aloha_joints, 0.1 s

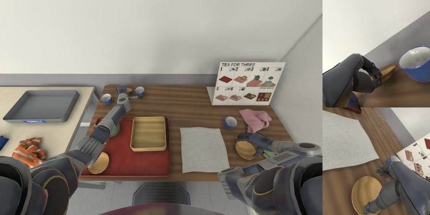R joints 51 19 22 78 31 -105 -100, 316 -475 55, 2 1 -100, 83 56 2, 90, tips 15 -6 125, 21 100 126, 4 99 125, -12 100 121, -28 98 106. L joints 20 37 -48 42 -49 -30 89, 718 262 57, 49 17 -86, -81 -28 -52, 0, tips 15 -40 125, 23 -54 126, 6 -55 126, -10 -42 56, -22 -42 51. Torso joints 680. Base. Head 0 54. Camera 106 -1 731, 58 0 -82, 0 -100 0
[0.343, 0.654, -0.843, 0.742, -0.859, -0.522, 1.555, 0.00, 0.015, -0.040, 0.125, 0.023, -0.054, 0.126, 0.006, -0.055, 0.126, -0.010, -0.042, 0.056, -0.022, -0.042, 0.051, 0.895, 0.336, 0.378, 1.355, 0.543, -1.825, -1.744, 0.94, 0.015, -0.006, 0.125, 0.021, 0.100, 0.126, 0.004, 0.099, 0.125, -0.012, 0.100, 0.121, -0.028, 0.098, 0.106, 0.680, 0.000, 0.000, 0.000, -0.002, 0.951]

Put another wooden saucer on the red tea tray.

[0.349, 0.652, -0.841, 0.759, -0.842, -0.527, 1.530, 0.00, 0.016, -0.052, 0.121, 0.022, -0.046, 0.123, 0.006, -0.049, 0.122, -0.011, -0.042, 0.056, -0.021, -0.041, 0.051, 0.895, 0.336, 0.378, 1.355, 0.543, -1.825, -1.744, 0.94, 0.015, -0.006, 0.124, 0.021, 0.100, 0.126, 0.004, 0.099, 0.125, -0.012, 0.100, 0.121, -0.028, 0.100, 0.105, 0.680, 0.000, 0.000, 0.000, -0.002, 0.951]
